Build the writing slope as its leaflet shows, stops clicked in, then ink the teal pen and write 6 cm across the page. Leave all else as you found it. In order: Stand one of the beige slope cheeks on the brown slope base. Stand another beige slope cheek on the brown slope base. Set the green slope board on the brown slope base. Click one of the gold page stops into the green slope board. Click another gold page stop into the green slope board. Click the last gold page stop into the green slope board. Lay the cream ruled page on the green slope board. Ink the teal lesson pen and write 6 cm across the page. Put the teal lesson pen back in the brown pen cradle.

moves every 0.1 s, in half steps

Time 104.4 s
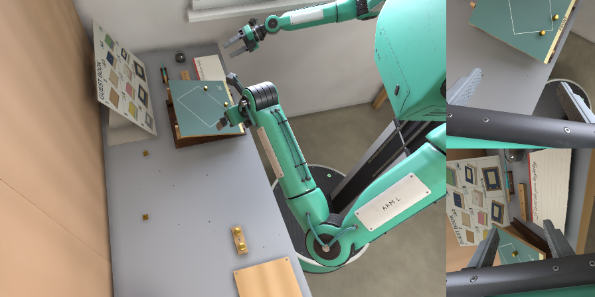C558 R508730518413544477542589516064e645676526 L511698398480591536587500549110e562677299

R506554524484514507500
R499558508492506505500
R496548500
R498534496
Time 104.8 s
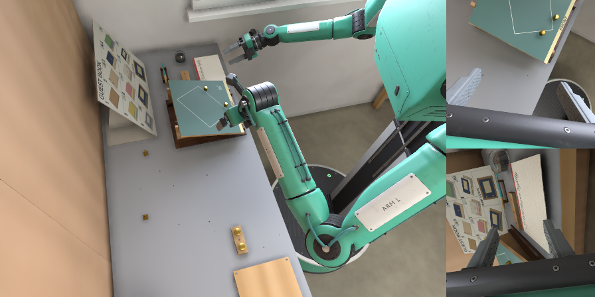C558 R508741520411540478539592509064e643688512 L511698397480591537587500549110e562677299

R500514498
hold
hold
hold
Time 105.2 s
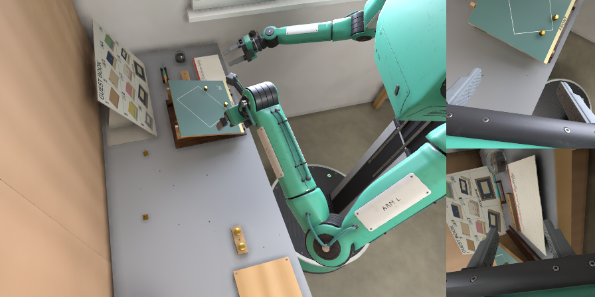C558 R508743520411540478539591510064e642689510 L511697398480591536587500549110e562677299

R500498498
R496500498
R494502496
R494504496
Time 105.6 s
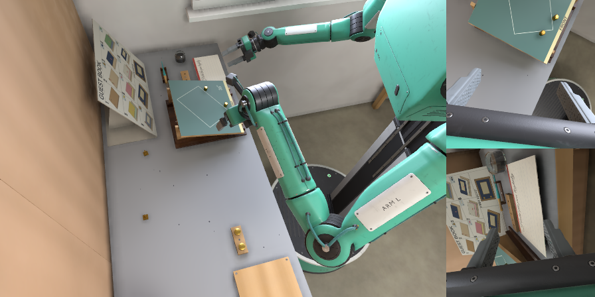C558 R506743520411540478539591510064e641689510 L511698398480591536587500549110e562677299

R494504496
R492504499
R492504499
R492504499
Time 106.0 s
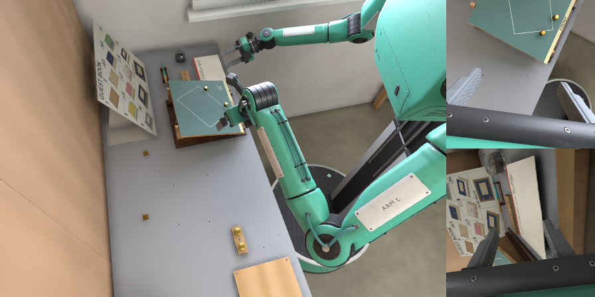C558 R504745520411540478539591510064e639690509 L511698398480591536587500549110e562677299

R494502496
R496502496
R496504498
R494504498
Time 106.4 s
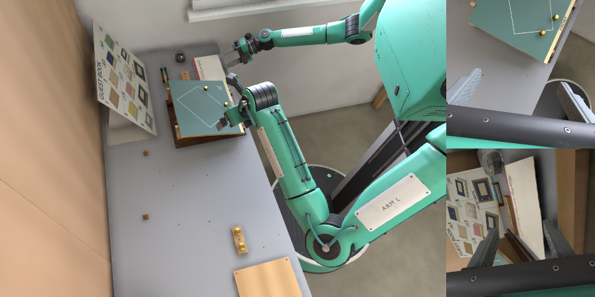C558 R503746520411541479539591510064e637691508 L511697398480591536587500549110e562677299

R494502496
R496502494
R498504496
R496504496
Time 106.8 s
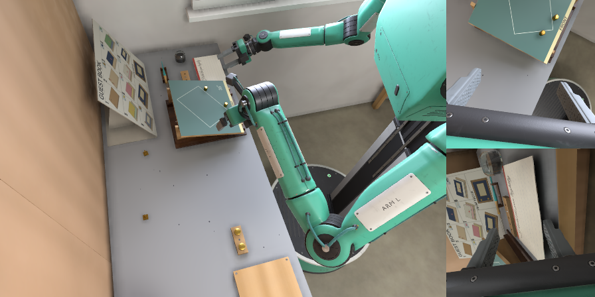C558 R502747519411541479539591510064e635692507 L511698398480591536587500549110e562677299

R496502496
R494502496
R502498498
hold
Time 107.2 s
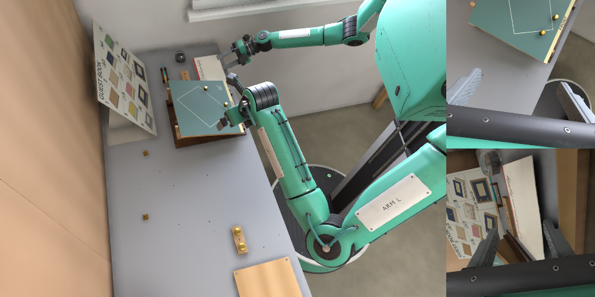C558 R501748519411541478539591510063e634692507 L511698398480591537587500549110e562677299

hold
hold
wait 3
R496498498
R494498498
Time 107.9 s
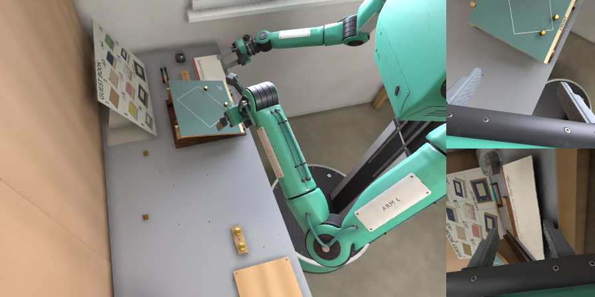C558 R501748519411541478539591510064e634692507 L511697398480591537587500549110e562677299

R492498499
R492498497
R492500497
R494500496
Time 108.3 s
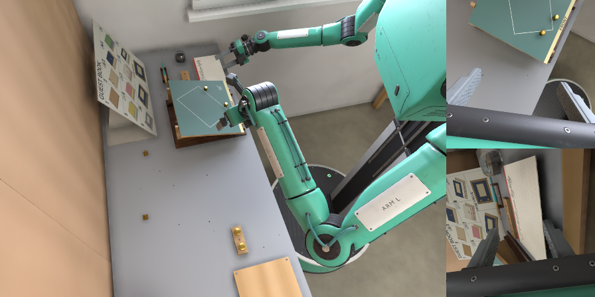C558 R499748519411541478539591510063e632692507 L511697398480591537587500549110e562677299

R494500498
R490500499
R488498497
R490498497
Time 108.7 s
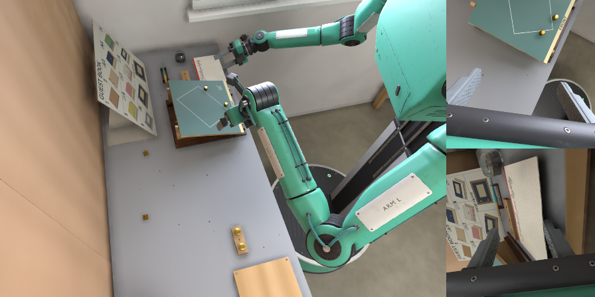C558 R498748519411541479540591510063e631692507 L512697398480591537587500549110e562677299

hold
R500498498
hold
hold
R500498498500500500460
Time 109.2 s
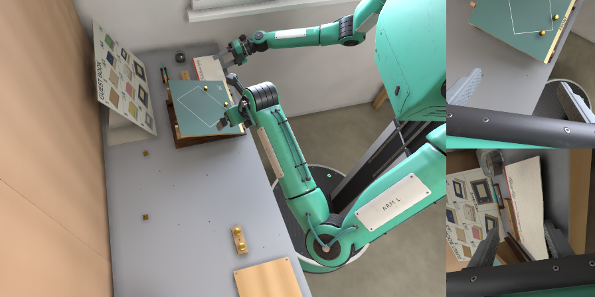C558 R497748519411541478540591510063e630692507 L511697398480591537587500549110e562677299

R500498498500500500460
R500498498500500500460
R502498498500500502460
hold
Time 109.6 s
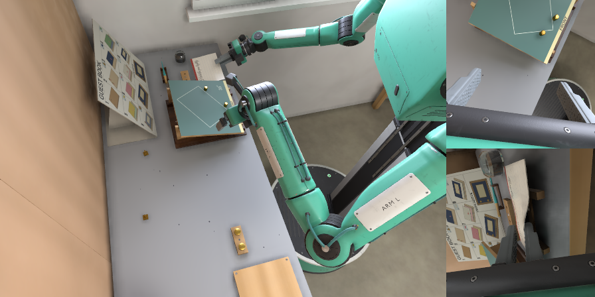C558 R496748519411541478540591510001e630693507 L511698398480591536587500549110e562677299

R504496498500500500500
R502490500500500500500
R502476500498500504500
R504456500498500506500
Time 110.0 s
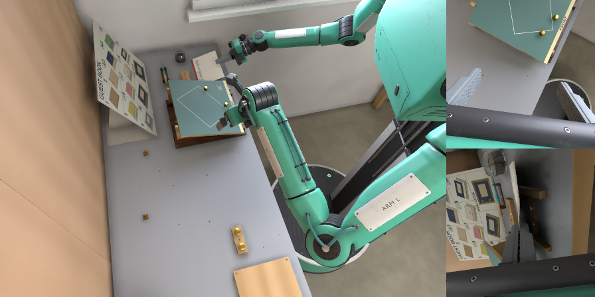C558 R497746519411540478538592509000e631692507 L511698398480591536587500549110e562677299

R506430500499500510500
R504408496497500514500
R503396488495498516500
R502400470497492518500
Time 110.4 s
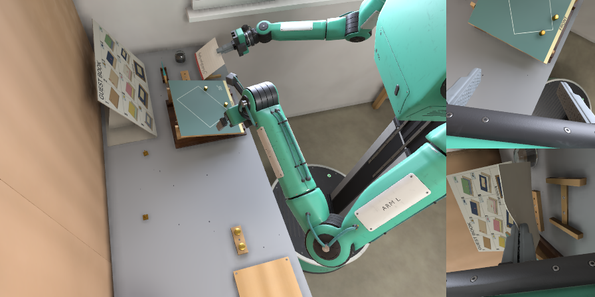C558 R497728518408531477530595507000e637690511 L511697398480591537587500549110e562677299

R500432432499482516500e507504491
R498466402501474514500e495514478
R495486386501470512500
R496496382503468510500
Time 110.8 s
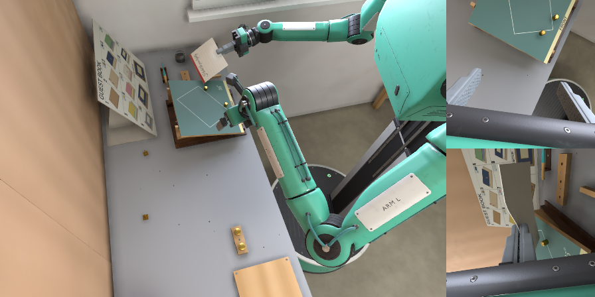C558 R497719500410522462519598511000e638692507 L511698398480591536587500549110e562677299

R496500382503468510500
R498502382503468510500
R498502384503468508500
R497502390503470508500
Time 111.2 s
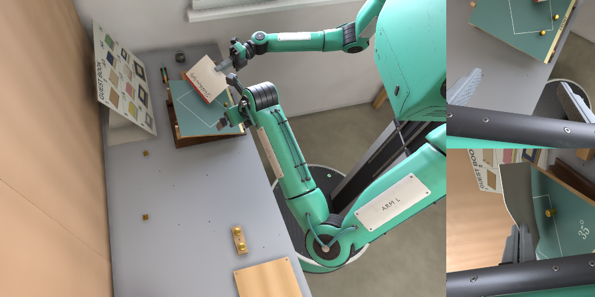C558 R496720475420517442509598517000e632696500 L511697398480591537587500549110e562677299

R498510400503472508500
R496522414502476506500e461510479
R493534446502486504500
R492540472500494502500
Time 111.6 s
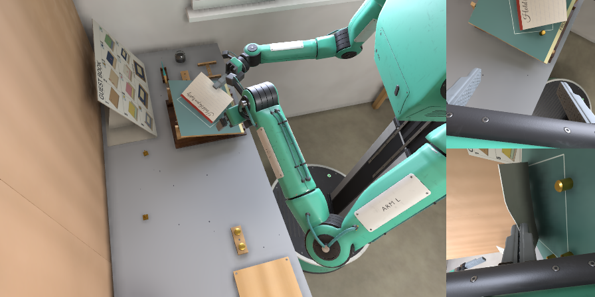C558 R494725457430515430501598520000e625698495 L511697397480591537587500549110e562677299

R493540488500498500500
R496528496
R498514500
hold
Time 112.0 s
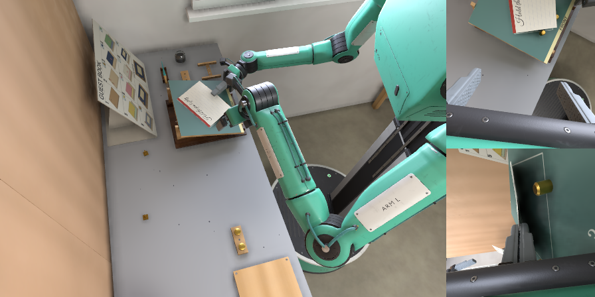C558 R493731456431515429501598519000e622700491 L511698397480591537587500549110e562677299

hold
hold
hold
hold
R502500500
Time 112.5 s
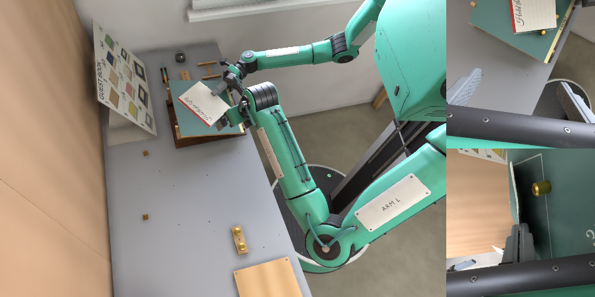C558 R493731456431515430501598520000e622700491 L511698397480591537587500549110e562677299

hold
hold
R496494496500498500500
R491492493
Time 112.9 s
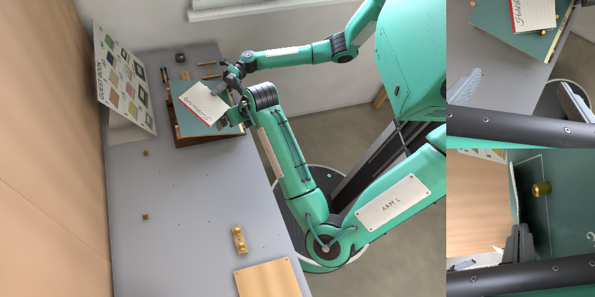C558 R492731456431515429501598519000e621700491 L511697397480591537587500549110e562677299

hold
hold
hold
R502498500500498500540
R502498500500498500540
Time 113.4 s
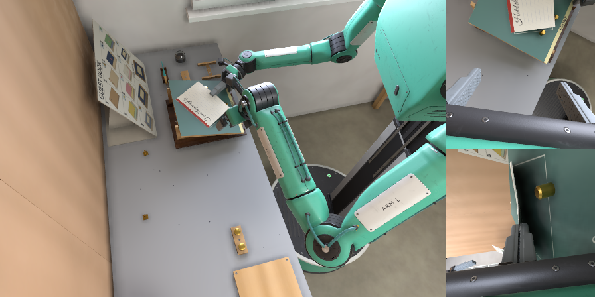C558 R491731455432515429501598519002e620700491 L511697397480591537587500549110e562677299

R502498498500500502540
R502498498500500500521
hold
hold
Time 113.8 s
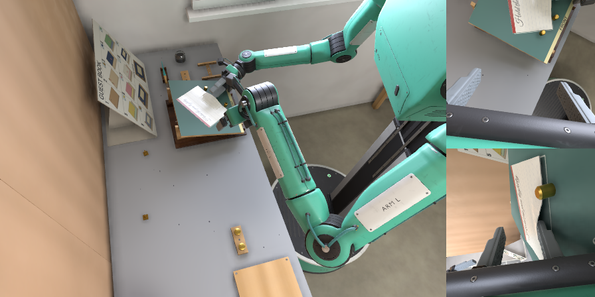C558 R491731455432515428501598519045e620699491 L511698397480591537587500549110e562677299

R504498500
R508500505
R511500511
R513502515
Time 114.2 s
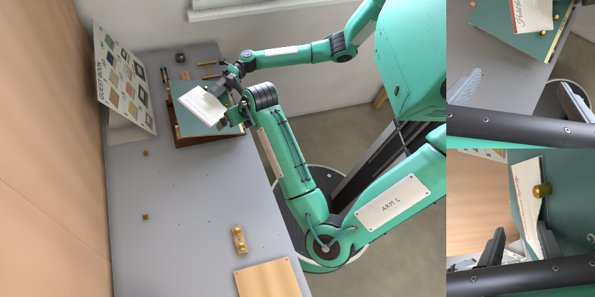C558 R492731456432515428501598519045e621699492 L511698397480591537587500549110e562677299

R515502515
R515500513
R515494513
R513480509
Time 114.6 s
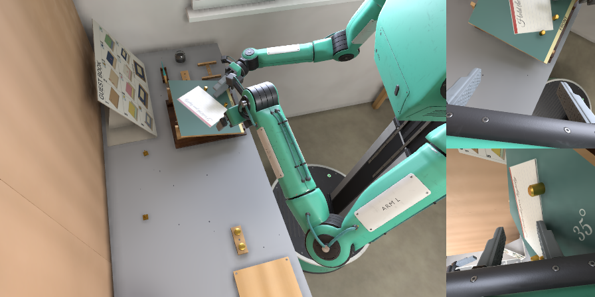C558 R495731460432515428501598519045e623699493 L511698397480591537587500549110e562677299

R508462505
R504440504
R504424504
R504422502
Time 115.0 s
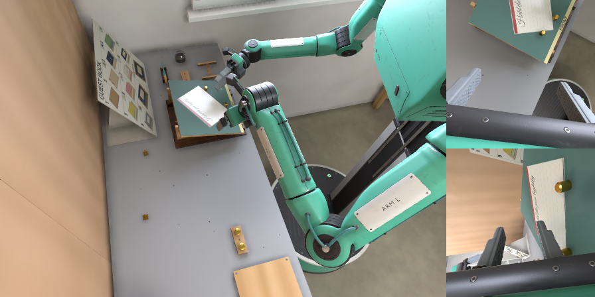C558 R496720461432515428501598520045e626697499 L511698397480591537587500549110e562677299

R504428502500500502500e504482538
R502444500
R502462500
R502482500
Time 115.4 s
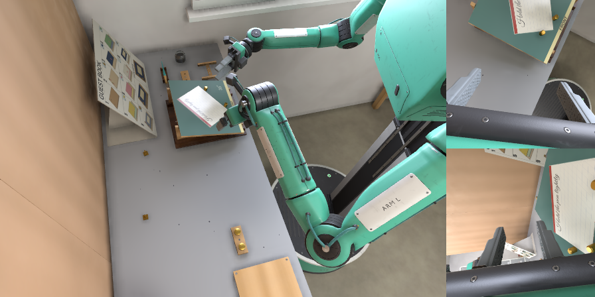C558 R496708461432515428501598520045e627694505 L511698398480591537587500549110e562677299

R502492500
hold
hold
hold
B506502497
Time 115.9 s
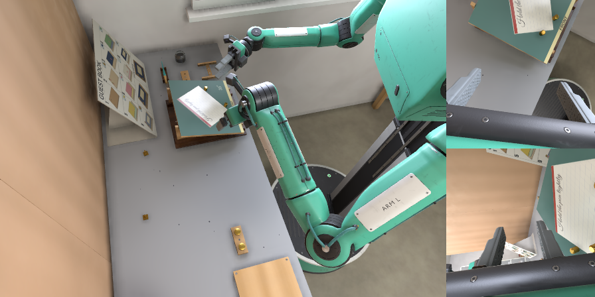C558 R496707462432515428501598520045e628693505 L511698398480591537587500549110e562677299

B515506491
B526510485
B535514479
B544517474
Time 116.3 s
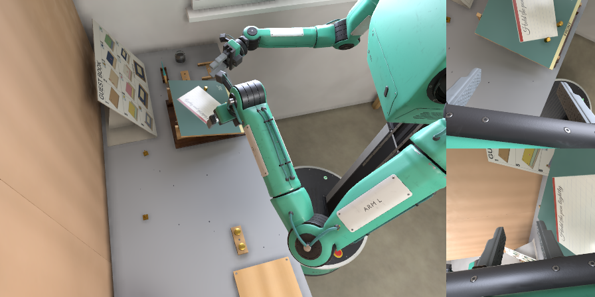C558 R490707464429515431501598520045e622693502 L502697399481591537589500545110e548677299

B552520470
R502498498 B556521469
B558521466
B557521466
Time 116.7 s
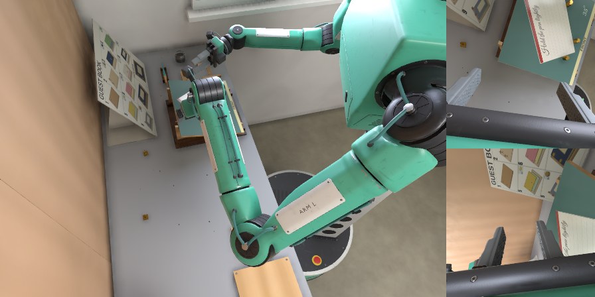C558 R472707469423515438504598519045e608693495 L478698404485591539593500537110e516677300

B556521468
B552520470
B547517473
B539514477
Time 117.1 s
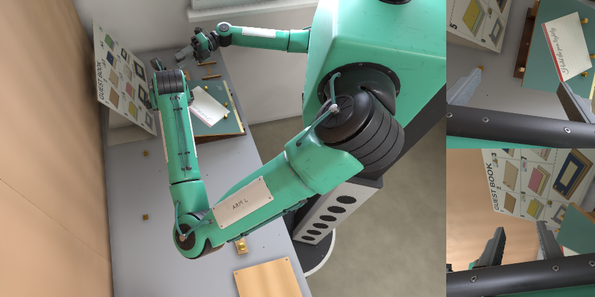C558 R457707477417515446505598519045e595693490 L457698411488591540596500528110e485677304

B528511484
B518508489
B508503495
hold
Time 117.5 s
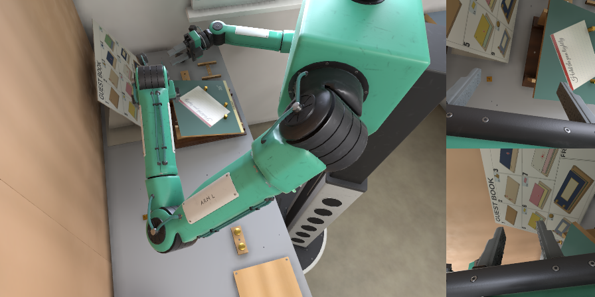C558 R451707480416515449506598519045e590693488 L449698414490591541597500525110e473677306

hold
hold
hold
hold
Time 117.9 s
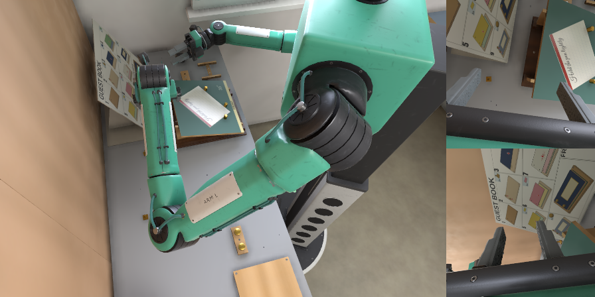C558 R452707480416515449506598519045e590693488 L450698415490591541597500525110e473677306

hold
hold
hold
hold
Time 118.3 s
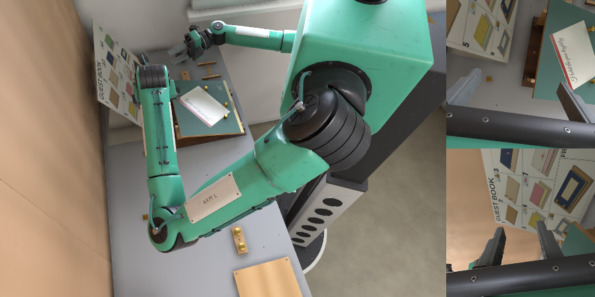C558 R452707480416515448506598519045e590693488 L449697414490591541597500525110e473677306

R498502500502500494483
R496506502501500486500
R494508504501500478500
R492512507502500472500
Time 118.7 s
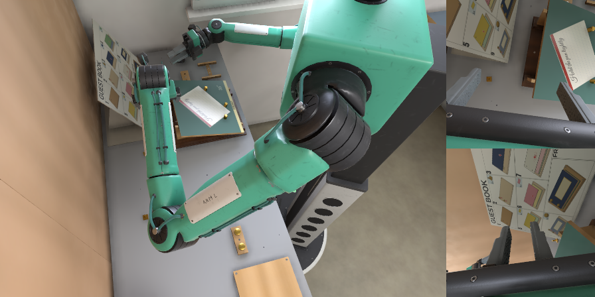C558 R451709481417523449515597519028e589691494 L449698414490591541597500525110e473677306

R491516511504500468500
R491518511504500464500
R491518511504502462500
R493516510504502464500
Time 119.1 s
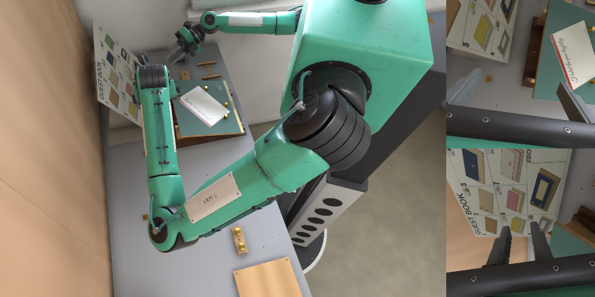C558 R448713483426545450540589521028e582683507 L449698415490591541597500525110e473677306

R493516510504500464500
R493516510504500462500
R493514510504500462500
R495514510504500462500
